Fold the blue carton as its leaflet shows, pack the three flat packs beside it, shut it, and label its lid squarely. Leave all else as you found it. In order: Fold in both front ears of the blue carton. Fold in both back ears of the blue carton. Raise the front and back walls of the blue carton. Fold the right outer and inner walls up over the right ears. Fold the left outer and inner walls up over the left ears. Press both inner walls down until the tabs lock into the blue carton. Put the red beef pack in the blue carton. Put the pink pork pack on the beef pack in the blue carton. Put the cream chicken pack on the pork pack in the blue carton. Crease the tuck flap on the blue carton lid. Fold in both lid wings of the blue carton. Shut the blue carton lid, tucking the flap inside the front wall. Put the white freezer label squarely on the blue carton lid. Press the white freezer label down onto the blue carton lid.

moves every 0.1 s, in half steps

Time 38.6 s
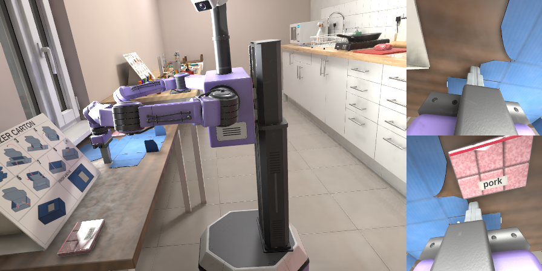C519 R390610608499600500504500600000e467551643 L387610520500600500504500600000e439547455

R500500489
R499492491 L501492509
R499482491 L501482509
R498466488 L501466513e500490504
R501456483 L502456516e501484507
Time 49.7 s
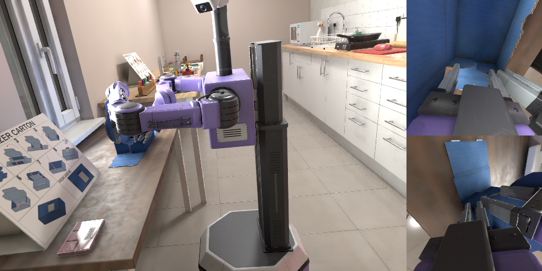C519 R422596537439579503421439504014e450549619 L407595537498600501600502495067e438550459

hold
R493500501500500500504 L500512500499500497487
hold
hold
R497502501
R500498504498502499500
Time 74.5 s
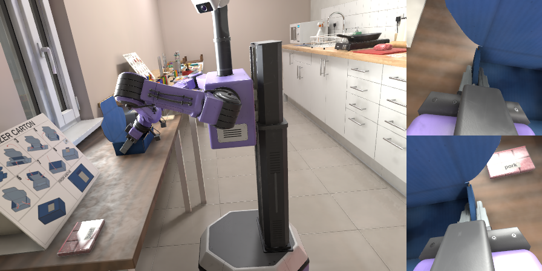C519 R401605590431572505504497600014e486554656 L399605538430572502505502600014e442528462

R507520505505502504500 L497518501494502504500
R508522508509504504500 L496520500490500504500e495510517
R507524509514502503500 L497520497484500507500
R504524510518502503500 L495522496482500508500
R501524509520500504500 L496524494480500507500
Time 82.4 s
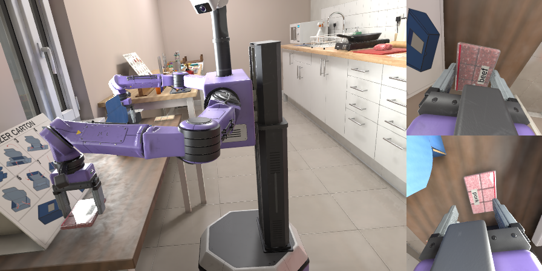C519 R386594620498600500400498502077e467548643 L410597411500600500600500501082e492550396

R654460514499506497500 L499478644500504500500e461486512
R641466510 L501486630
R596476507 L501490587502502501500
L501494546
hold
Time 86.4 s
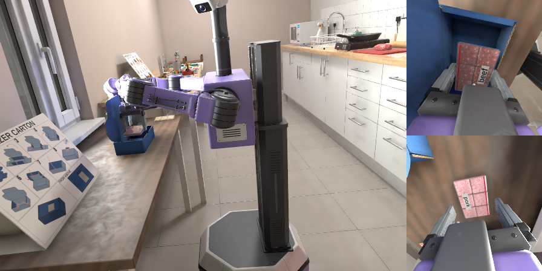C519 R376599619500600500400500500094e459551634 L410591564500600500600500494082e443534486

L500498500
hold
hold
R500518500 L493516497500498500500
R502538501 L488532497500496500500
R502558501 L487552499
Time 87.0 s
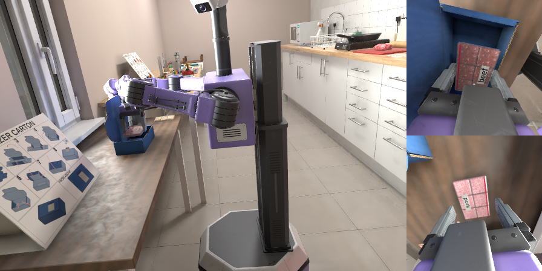C519 R376600619500600500400500500094e459552634 L410593564500600500600500495082e443535486

R502562501 L491560501
R502546501 L496566500
L498564499e493534501
L501554498e493530501
L501540498e494528500
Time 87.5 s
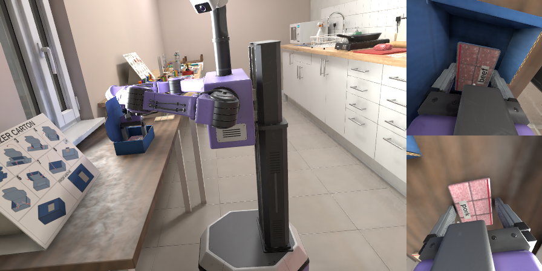C519 R377609620500600500400500500094e459555635 L408605564500600500600500496082e442541487

L501522498e496514498
hold
R500500500
hold
hold
R501500498500500500483 L500500500500500500510
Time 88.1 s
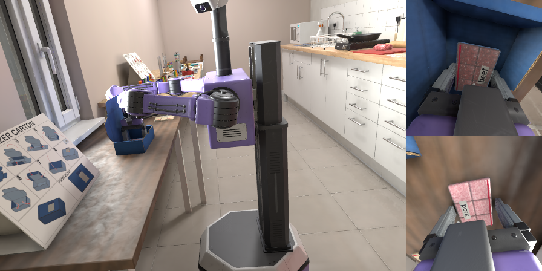C519 R377609620500600500400500500094e459555635 L409608564500600500600500496082e441543487

L500500500500500500506
hold
R500500500
L500492500
R500500500500500500494 L500458500
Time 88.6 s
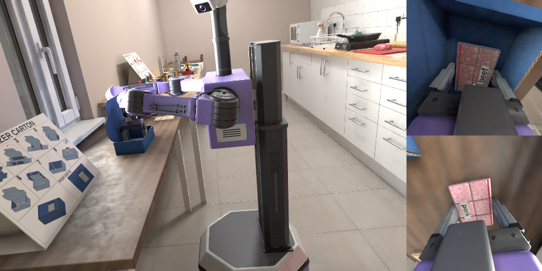C519 R377609619500600500400500500082e459555635 L409608564500600500600500496088e441543487

R502492501 L502418496
R510456502 L502394475e504444474
R524418504 L504396448e501442444
R559404505500502500500 L508416412e496450410
R596414509 L510438387500498500500e497456386
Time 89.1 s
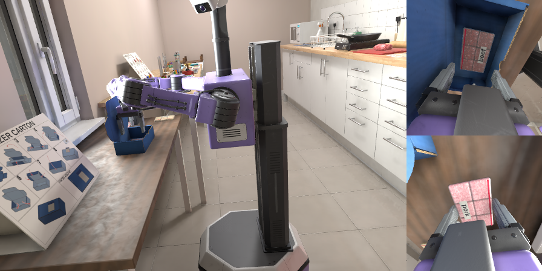C519 R381598620499600500400499500081e462551638 L409590555499600500600501496088e442533480

R625434512500504500500 L513450373499492497500e504458374
R639448514 L513454373499482497500e512462375
R643454509499504497500 L515450389499460497500e521458396
R638458492499504497500 L515448411498440499500
R606468453 L515448433498430499500
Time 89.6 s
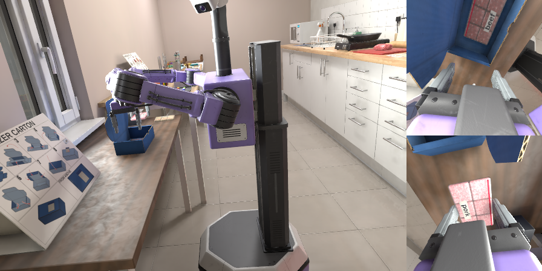C519 R407588621499600500400499503081e482547653 L411581534500600500598500517088e444525458

R570482410 L514452451498430499500
R532494375e468490483 L511464468499444497500
R508500354 L504476480501462498500
R497504350 L503488488
R493506348 L500494496500492500500
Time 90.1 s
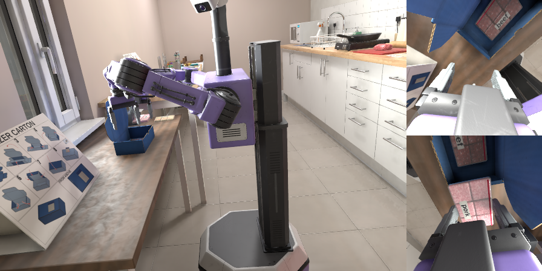C519 R412587597500600500400500503081e478545651 L413575529500600500589500546088e449517453

R491508349e417486433 L501498498
R490510351e419488428
R485516358e422496422
R483520372e429498421
R486518403e446504437
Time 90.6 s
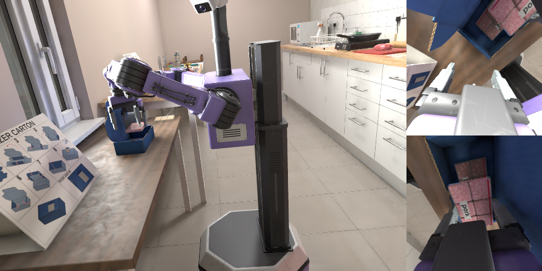C519 R410590569500600500400500503081e462542637 L413574528500600500588500547088e449517453

R489512437e467500458
R493506469e483502478
L502500501
hold
R501500498
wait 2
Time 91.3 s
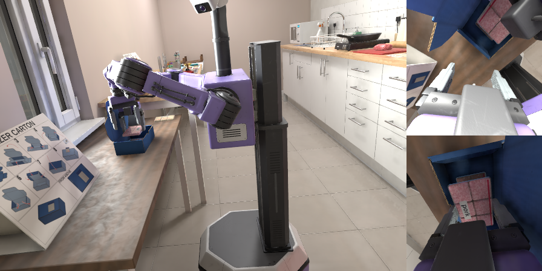C519 R409591564500600500400500503081e458543632 L413574528500600500588500547088e449517453

R500522500
R500546500500502500500
R500566500
R500570500e496538500
R500558500
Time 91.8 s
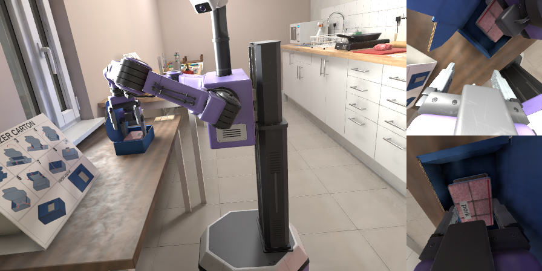C519 R409599564500600500400500504081e458546632 L413574528500600500588500547088e449517453

R500544500
hold
R500512500
hold
hold
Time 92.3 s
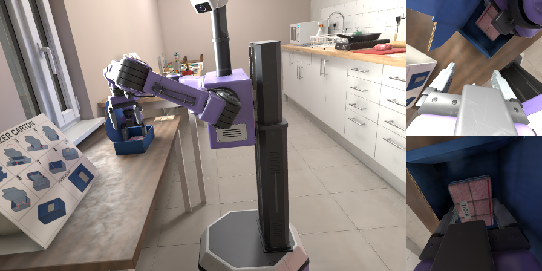C519 R409605564500600500400500504081e457550632 L413574528500600500588500547088e449517453

hold
R502502501500500500510
R502502501500500500506
hold
hold
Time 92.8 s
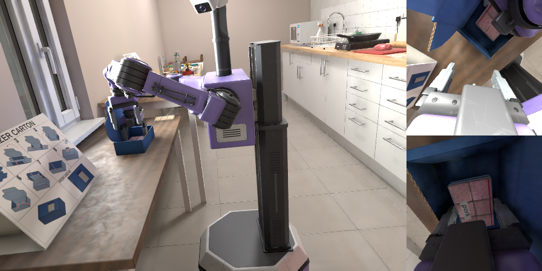C519 R409605564500600500400500504087e457550632 L413574528500600500588500547088e449517453

R499474502
R500430506
R504402532e520452519
R512400572e542460545
R518422609e561476566
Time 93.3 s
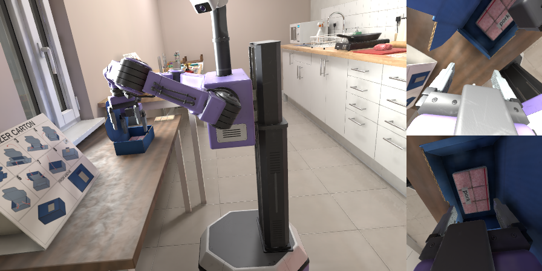C519 R410592569500600500400500504087e460544635 L413574528500600500588500547088e449517453

R522442637e578490580
R524456646501510498500e585496578
R526468651501528498500e591500574
R528478652501548498500e597504570
R531488656501566498500e600504563
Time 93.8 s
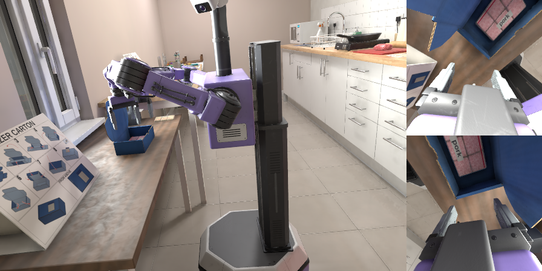C519 R414584598500600499402500519087e476543650 L413574528500600500588500547088e449517453

R533492656501578498500e600512556
R533494656501584498500
R534494654503586499500
R533494656503588499500
R533494656503588499500
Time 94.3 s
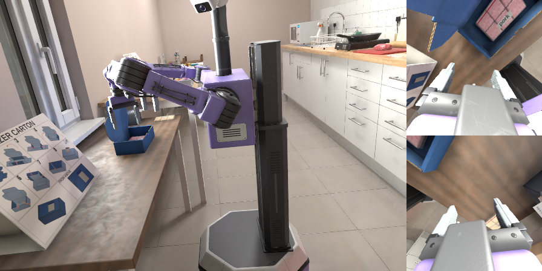C519 R421583628500600500427500568087e495545659 L413574528500600500588500547088e449517453

R533494656500588500500
R534494654500586500500
R534496654500586500500
R531502645503580499500
R528516631503572499500
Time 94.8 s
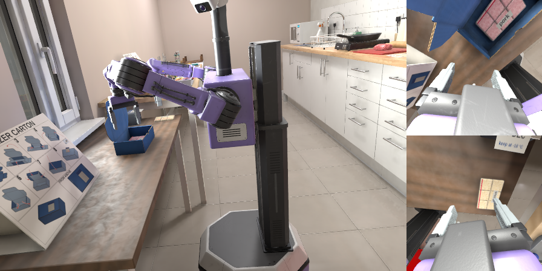C519 R427582657500600499476501597087e507548662 L413574528500600500588500547088e449517453

R521522602503558499500
R515520569500538500500
R508512538500522500500
R504506517
hold
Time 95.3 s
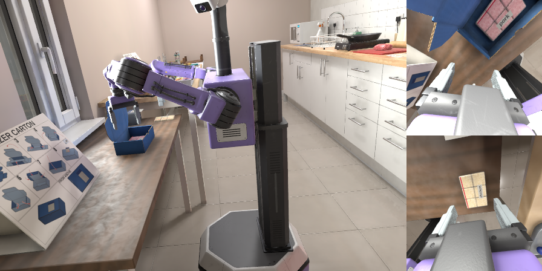C519 R429585669500600499498501600087e510550662 L413574528500600500588500547088e449517453

hold
hold
R500532504502502501507
R500566506
R501596507
R500604504
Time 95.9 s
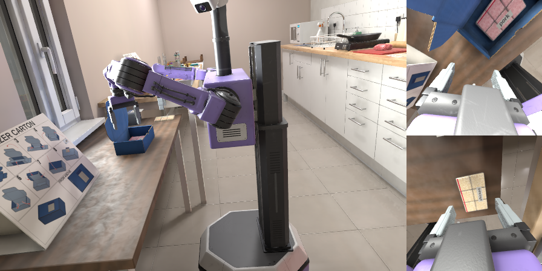C519 R429593669500600500499500600094e512551662 L413574528500600500588500547088e449517453

R501600503
R500590500
R500562500
R500534500
hold
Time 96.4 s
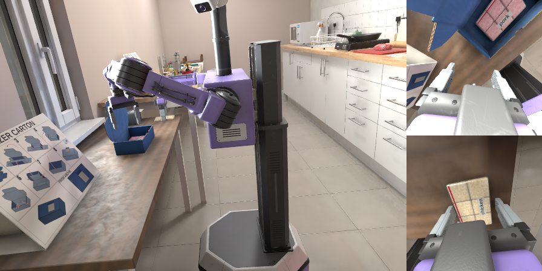C519 R429609670500600500499500600094e513553663 L413574529500600500588500547088e449517453

hold
hold
R500500500500500500483
hold
hold
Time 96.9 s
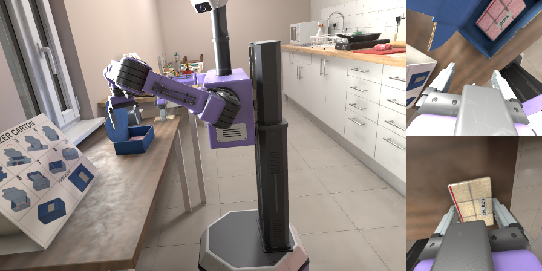C519 R429609670500600500499500600082e513553663 L413574528500600500588500547088e449517453

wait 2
R500500500500502500494
R501492498500500500500
R498458490500492500500
R494422478500480500500
R484412455501458498500
R479428431501438498500
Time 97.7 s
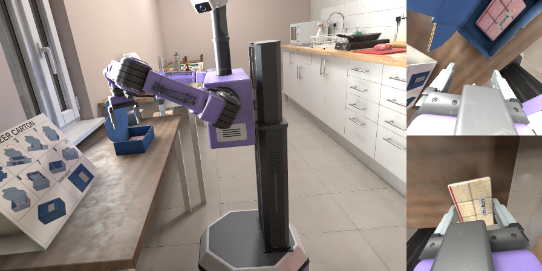C519 R428599666500600500487500599081e512552662 L413574529500600500588500547088e449517453

R472452415501422498500
R470468410500414500500
R469474407500412500500
R470476405500410500500e457490495
R472476406500410500500
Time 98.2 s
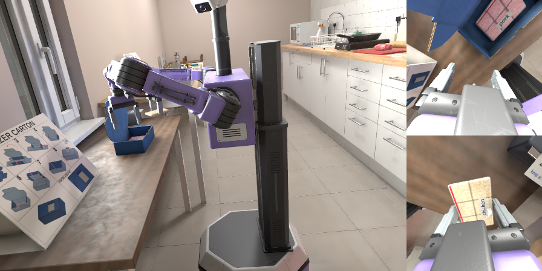C519 R422593648500600501435499576081e505549662 L413574529500600500588500547088e449517453

R472478406500410500500
R470478405498412499500
R471478404500412500500
R470478395500414500500
R472480385500420500500
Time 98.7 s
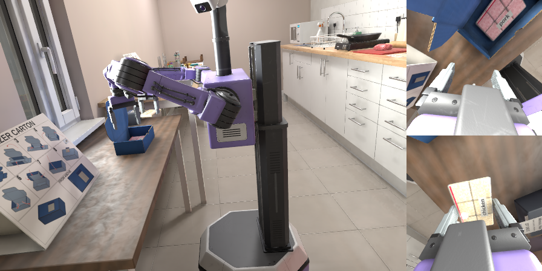C519 R416588629500600501403500525081e495546659 L413574529500600500588500547088e449517453

R477486372500440500500
R484492361500462500500e429482467
R490498355e430486465
R492502352
R494506352
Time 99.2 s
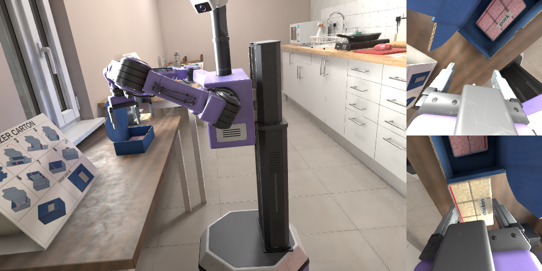C519 R413587602500600501400500504081e481542653 L413574529500600500588500547088e449517453

R492506352
R490508351e419484434
R489510353
R486518360
R483522374
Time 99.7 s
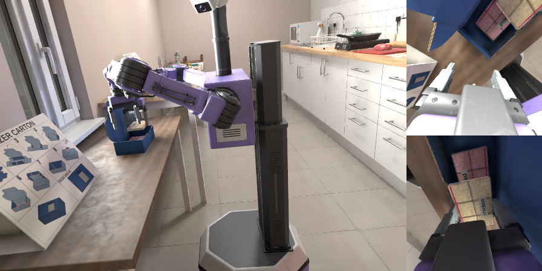C519 R411590574500600501400500503081e466539640 L413574528500600500588500547088e449517453

R485520405
R488514439
R493506469
R498502488
hold
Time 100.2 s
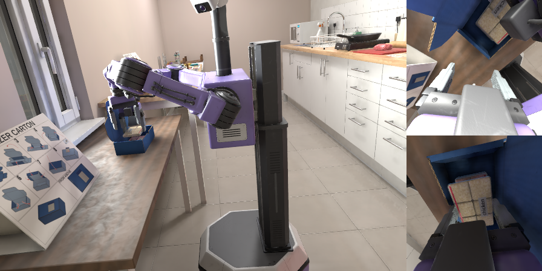C519 R409592564500600501400500504081e459538631 L413574529500600500588500547088e449517453

hold
R498512499498500499500
R497528501e497522503
R497542501498502499500e495530502
R497550501498502499500
R497544501
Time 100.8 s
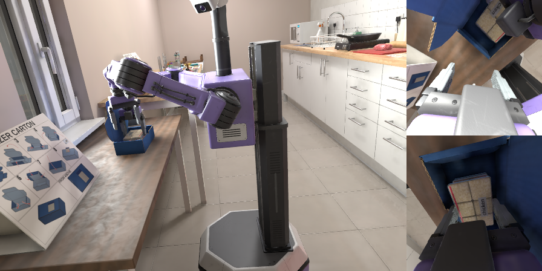C519 R409597564500600500400500504081e458541631 L413575528500600500588500547088e449517453

R499536502
R500520500
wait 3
R500502500500500500510
R500502500500500500506
hold
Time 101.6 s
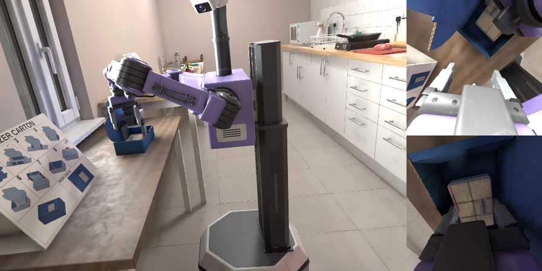C519 R409602564500600500400500505081e458543632 L413574528500600500588500547088e449517453

hold
hold
hold
hold
hold
R502476505
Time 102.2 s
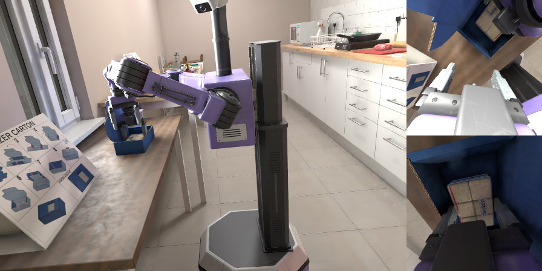C519 R409602564500600500400500505087e458544632 L413574528500600500588500547088e449517453

R504438517
R507412546e528464527
R513416583e550474553
R519434616501502498500e566490571
R522450635501506498500
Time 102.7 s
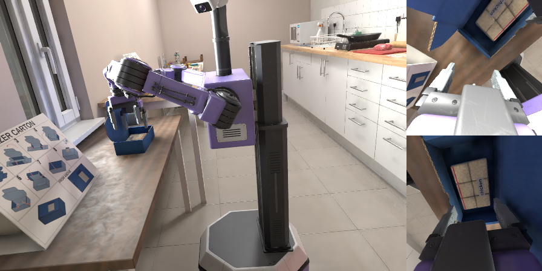C519 R410590574500600500400500505087e464539638 L413574528500600500588500547088e449517453

R524450631501522498500
R525444612501546498500
R524440588501566498500
R521442565501578498500
R516452545501570498500e534480516
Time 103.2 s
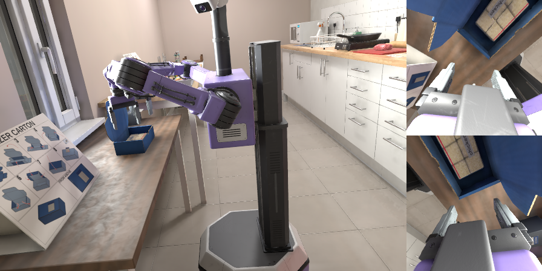C519 R415579595500600499406500533087e478535649 L413574528500600500588500547088e449517453

R510468528500550500500
R507482516500528500500
hold
hold
R500498500501502498500
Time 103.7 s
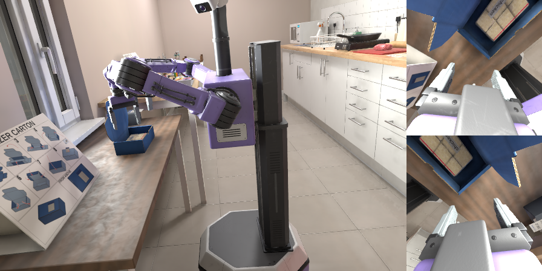C519 R416575599500600499416500554087e481534650 L413574528500600500588500547088e449517453

hold
hold
hold
R494502510496522498460 L497482503498518504463
R485502520491546496460 L493466506499534508500e498500504
